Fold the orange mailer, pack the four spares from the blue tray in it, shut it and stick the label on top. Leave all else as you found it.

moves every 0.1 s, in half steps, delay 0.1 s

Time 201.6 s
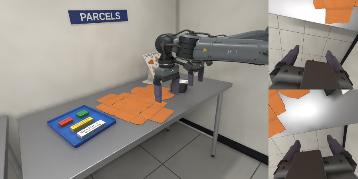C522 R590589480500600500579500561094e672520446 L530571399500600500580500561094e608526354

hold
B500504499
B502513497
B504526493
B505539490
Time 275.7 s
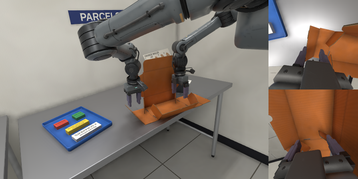C522 R565606477501600500453500588090e626496479 L493594445494599515590499543056e473506368

L456446499523498477500e464468422
L420508496544496456500e464506366
L417552484550494445500
L439568481550492445500
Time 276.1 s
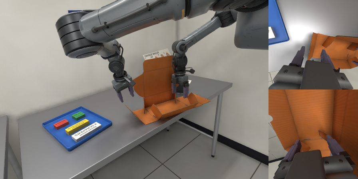C522 R564606477501600500453500588090e626496479 L479592444520590540584463541056e467505346

L471578488546490450500
R504510495 L495580494539490459500
L504552498523494477500
hold
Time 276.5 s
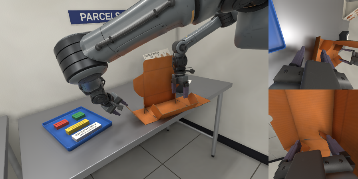C522 R565606477501600500452500588090e626496479 L476606443540567562566431531056e471517339

hold
hold
hold
R499496502 L511492499483512502484
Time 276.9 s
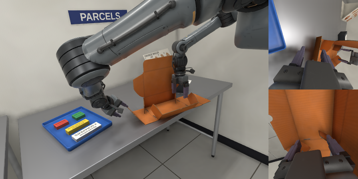C522 R565606477501600500453500588090e626496479 L476606443540567563565431531056e471517339

R497480508 L521482496466524504500
R491468516 L522474501461530505500
R491466516497500500504 L522480497462528504500
R491468511498500499500 L530512500475518503500
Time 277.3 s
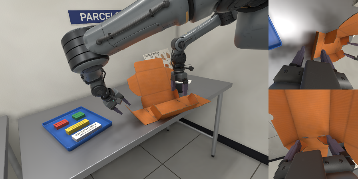C522 R563600479501600499452502588090e626493479 L480602442547581535574442534041e470510354

R486470505497500500500 L539546505490506503493
R467486484496500509500 L544564508497502500500
R443504466492500517500 L536558512
R435522460490498520500 L521536511
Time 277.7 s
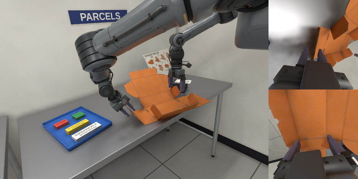C522 R556597477495600495452502588094e624493479 L489613444548583530575444534034e475516362

R435534460490498523500e484532491 L506514505500500500466
R441544462490500523500
R445548463490500523500
R447550464491500521500
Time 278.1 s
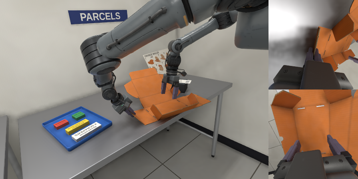C522 R542605468479597487451501587094e622501476 L490615445548582530575444534007e476517363

R450546467493500520500
R469528479495498514500
L498502496
R500500503 L493502490499496502500e493494487
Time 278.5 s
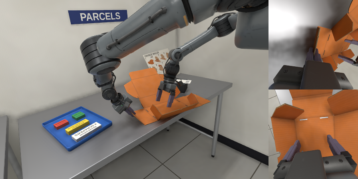C522 R535612464470594483450500587094e620508474 L490615445548582530575443534006e476517363

R500506500 L489502479499494502500e488494476
R500532497 L483504469499492502500e487496465
R501558498 L483504467500490500500e488498460
R501550498 L484504468500492500500
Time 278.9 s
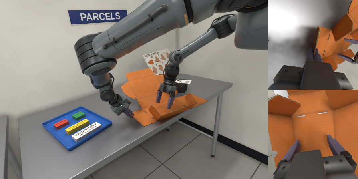C522 R535618464470594483451500587094e619512471 L487615440546582534573443538006e473516356

R501530498 L488502476499494502500
R499522502 L494502488
R500520503
R502522501
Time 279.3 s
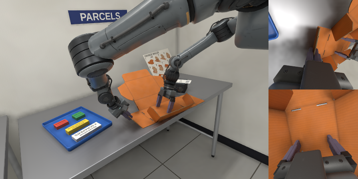C522 R535622464470594483450500587094e618514470 L485615437545582535572443540006e472515352

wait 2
L509494502484500528500
L516484505469500554500
R502522501500502500500 L520482507467502556500
L518482506472502547500
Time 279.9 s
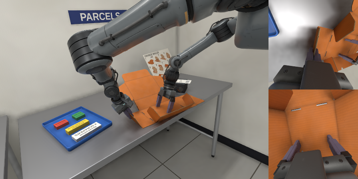C522 R535622464470594483450500587094e618514470 L488613438522595522583470547006e472512358

L516484505474502543500e522484580
L516482505475502539500e530484586
L518474506480502533500
L520464507486502522500
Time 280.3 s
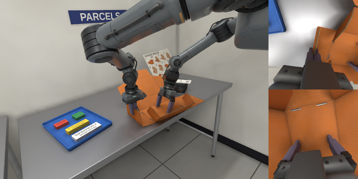C522 R535622464470594483450500587094e618514470 L491609440491599505587506549006e478509375

L523456510e510472533
L524454511501502496500e496462515
L532456514504502488500e494470505
L538460519504500488500e498480506
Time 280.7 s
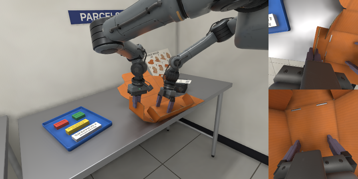C522 R535622464470594483450500587094e618514470 L496600443486599502586511549006e478503380

L546466522504500491500e505480516
L549476525e512478527
L547488524498502499500e522484537
L549496522498502503500e534484551
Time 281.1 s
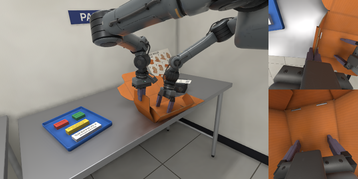C522 R535622464470594483450500587094e618514470 L505593448490599504587506549006e482498386

L550504523494500508500e548484562
L549510522491500511500e557488564
L532510514495502506500e540492543
L507504500e505490506
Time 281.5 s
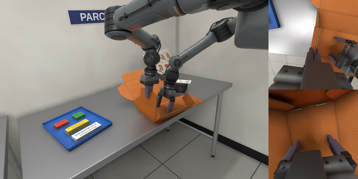C522 R535622464470594483450500587094e618514470 L515594453483599500586515549006e492495398

L467498477504500491500e461488465
L433498459508500486500e427488424
L418512450508502486500e427506411
L427528454507500485528e442516415
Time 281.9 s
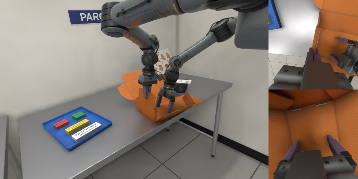C522 R535622464470594483450500587094e618514470 L505593448489599503587508549006e480494385

L449530468507500488500
L469524479504500491500
L484512488
hold
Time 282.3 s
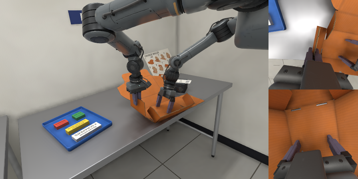C522 R535622464470594483450500587094e618514470 L496599442497600507587499549025e475496375

hold
hold
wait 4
L497500500
hold
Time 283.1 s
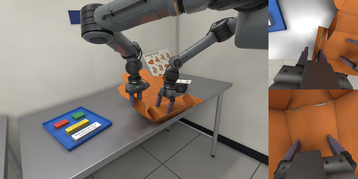C522 R535622464470594483450500587094e618514470 L495599442497600507587499549034e475496376

hold
hold
L498456499500500500497
L504418498499504502500
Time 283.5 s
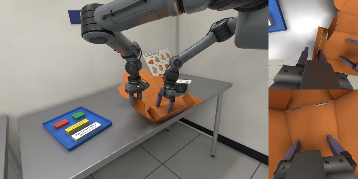C522 R535622464470594483450500587094e618514470 L495595442497600507587499549034e474494375

L529424492500520510500
R505516504 L561454483503540520500e503464515
R511488516504502498500 L581484479503552525500
R517458533509502494500e511460521 L593504478504558528500
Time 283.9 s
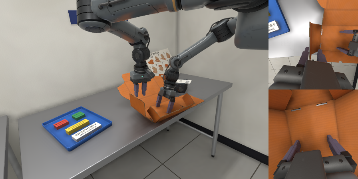C522 R536621465471594484450499587094e619513471 L506584439486598512596511525031e475487378

R515442557513502493500 L599514483504560528500e548494569
R514452574517502491500 L597518486504558531500e563488589
R516462578516500489500 L595522487504558531500e583494596
R520466579516500489500 L597526489504560528500e601494598
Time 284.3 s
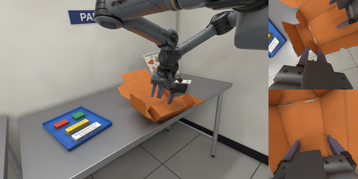C522 R540610479477597495451493587094e619503474 L528587436472593525593533481031e488486396

R526474578519500489500e495472504 L596528493504560528500e617500597
R538486575519500489500e502474504 L596526493503558530500e637502584
R553494566e526480512 L598526494504558528500e645512573
R568508549e549494522 L592534495504558528500
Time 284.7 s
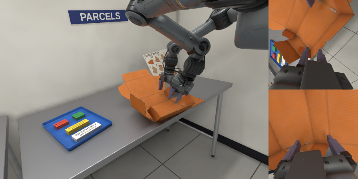C522 R546606494483598506450486586094e619498475 L546592434467586539570550449031e509485411

R547504528 L571548506503550525500e592556525
L538560519503536520500e542570502
R494500498 L509540514503520510500e508546493
L499514504e496516495
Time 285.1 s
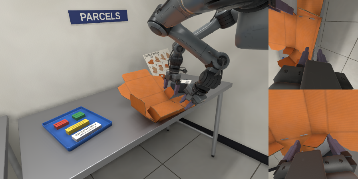C522 R554607499483598506450486586094e626497478 L559603436469579553540561432031e529498417

L500502500500500500500
hold
hold
hold
hold
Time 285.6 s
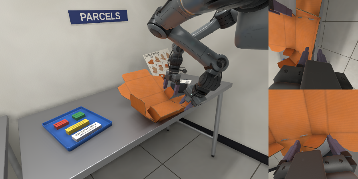C522 R554607499484598506450486586094e626497478 L559603436469579553539561432031e529498417

hold
R498502499
hold
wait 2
L494528521497502498500e468522486
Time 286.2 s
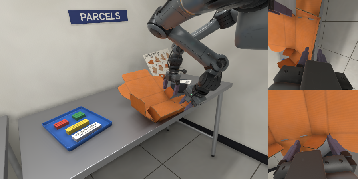C522 R554607499484598506450486586094e625498478 L559603436469579553539561432031e529498417

L486554542495502496489e445542473
L478560546e447548470
L481554538501500498469e461544472
L489534521e473530479
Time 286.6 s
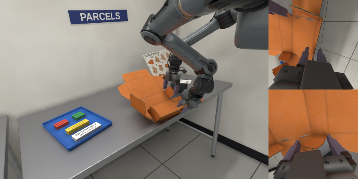C522 R553607499483598506450486586094e625498478 L556614444470580551540559430031e519508411

R500500500 L495514506e484516488
Le486512489
Le486512489
Le489510491
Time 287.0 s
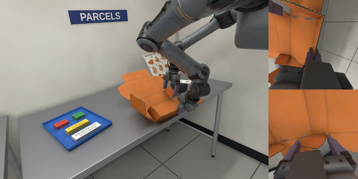C522 R554607499484598506450486586094e625498478 L555617446470580552540560430007e516511409

R501502498 L499500502497500498500e483508489
R508502496501502498500 L496500505479500489500e463492486
R515504494 L493496510461500478500
R513502493501502498500 L493494512453500472500
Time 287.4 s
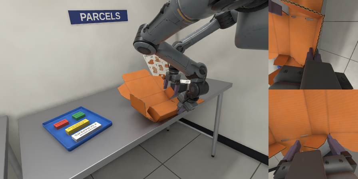C522 R554607498484599506451486586094e626498478 L555617446473584546542553427007e512511407

R513498487498500496500 L492496514451500472500
R515492474493500490500 L493498512451498472500
R520486465489500484500 L493500512457498474500
R522488459488500483500 L497502508474498485500
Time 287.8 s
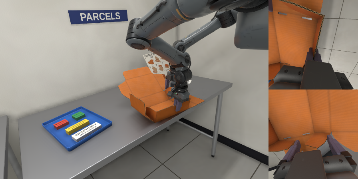C522 R557605495488599505451489587094e626496479 L553615450496600508549509413007e507507406

R522492459488500483500
R520500457494500485500 L501502498498498499500
R520506457500500490500
R520510457499500494500
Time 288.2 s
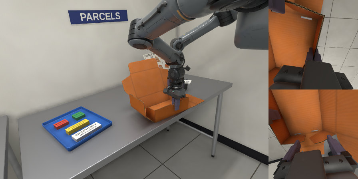C522 R561603488498600501451498587094e625495479 L552615450500600500549500413007e508507406

R519514462
R508514473
R499512482
R497514485
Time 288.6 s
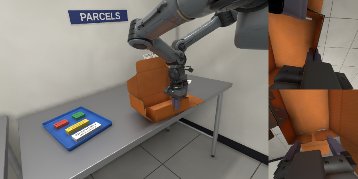C522 R564604482500600502451499587094e626496479 L552615450500600500549500413007e508507406

hold
hold
hold
hold
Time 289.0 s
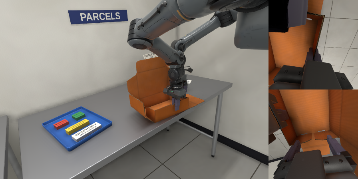C522 R563605481500600502451499587093e625496479 L552615450500600500549500413007e508507406

R503512492 L500502500499500502517
R502512494
hold
L500494500
L500452500e491466506
L497404500498496499500e472438501
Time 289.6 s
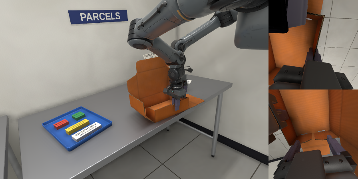C522 R563604481500600501451499587094e625496479 L552614450499600500549500413007e507504407

L474388498504480495500e441438478
L446400494508460493540e418452452
L407426487509440492540e402462430
L397456479510430487533
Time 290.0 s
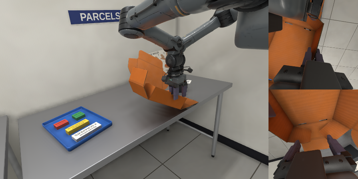C522 R563606480501600500451501587094e625497478 L544593449502600503565501424030e492493399

L387468479511426489500
L386472478511426489500
L387480479510426487500
L385488480509426489500e449500403
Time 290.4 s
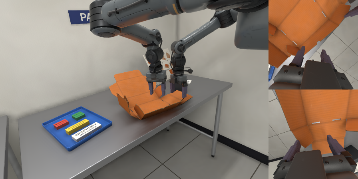C522 R563606480501600500451500587094e625497478 L523586445506599512593499464056e477492382

L386494481510428490500e459498408
L385496483512428491500e468502413
L383498481510428490500e477502422
L389506483514432485500
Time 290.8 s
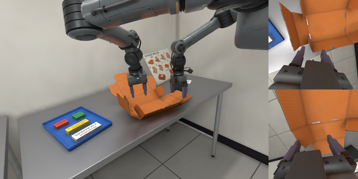C522 R563606480500600500451500587094e625497478 L494584440503597524596490526056e467492356

L419544491528456466500
L447582497549480449500
L474598501557490445500
L499594504553492447500
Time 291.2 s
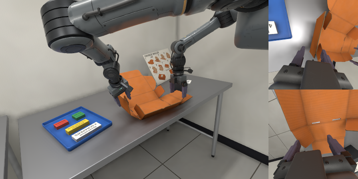C522 R563606480500600500451500587094e625497478 L478596439521584550576454546056e466504337

L511560506536496467500
L509524502
hold
L504502501500500500500
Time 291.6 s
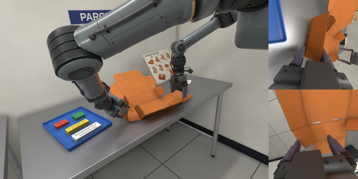C522 R563606480501600500451500587094e625497478 L478606439534567566564432536056e469511335

L504502501
hold
R500500500 L502498497
R500482500 L507468485e491474478
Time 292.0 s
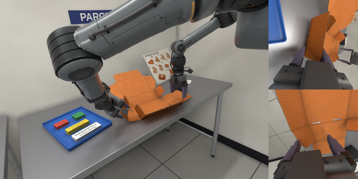C522 R563606480500600500451500587094e625497478 L479606439534567566564432536056e469511335

R504462501 L511432469e486452452
R532458514e537464518 L524426453e491450433
R567468528e565466524 L545444444500504503500e499458429
R590494541e579482522 L568464451499520522500e500464450
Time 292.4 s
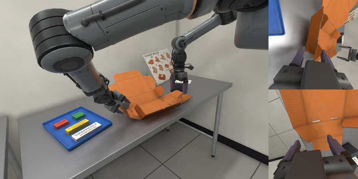C522 R565600481500600501450499587094e629492480 L481595433534567566564432536056e467503325

R590520544e575500514 L578478467498536546476
R567554534e546524505 L580490491499546560500
R540578520500502500500e515540497 L583502510497550563500
R518558509 L585504520496552565500
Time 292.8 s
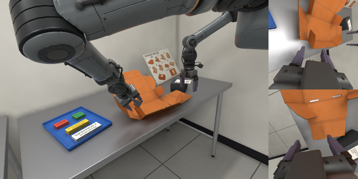C522 R584606490500600500451500587094e643494483 L500590426525578557591461514056e466499324

R504518505 L584504522497552566500
L585504524497550566500
L583506523499548564500e515526625
L582510525499550564500
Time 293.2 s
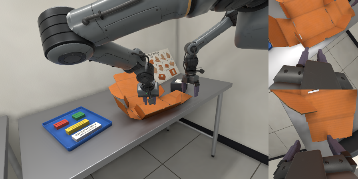C522 R586611491500600501451500587094e643496483 L519591430504587550597510476032e467505347

L579516528497550566500
L573526536497550566500
L567536541497548563500e595544646
L549548545499540554500e591532618
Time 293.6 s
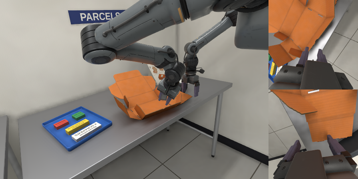C522 R586611491500600501451500587094e643496483 L536595437480583552564551443032e483513379

L529554547500532543500e574514584
L510538530499518524500e544504544
L501514511
L498504499500500500500
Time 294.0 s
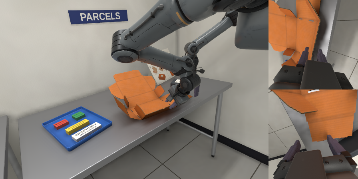C522 R586611491500600501451500587094e643496483 L542604445470577557536564433032e493515391

hold
L499502502
L489526517502500501500
R500500500 L478552536505500504488
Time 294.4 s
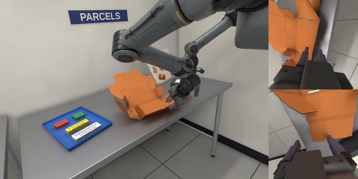C522 R586611491500600501451500587094e643496483 L541605446470576557536564433032e494514392

L475556546
L477550543503502500468e529484532
L485532526e519488522
L493512510
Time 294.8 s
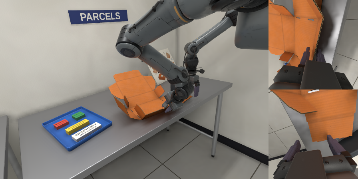C522 R586611491500600501451500587094e643496483 L536617455468574559535567434011e499511399

L499502502
hold
hold
L501500498
L516500489
